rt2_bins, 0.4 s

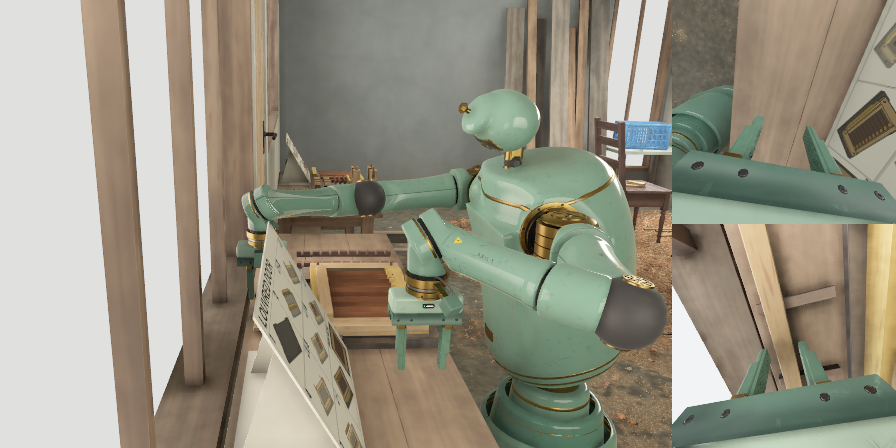R 682 -45 35, 1 -1 -100, -100 -1 -1, 40. L 400 363 83, 0 0 -100, 100 1 0, 56. Base. Camera 598 1220 553, -6 -96 -27, -100 6 2

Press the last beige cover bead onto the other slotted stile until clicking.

0 128 128 123 128 128 128 162 128 128 128 128 128 128 126 128 128 128
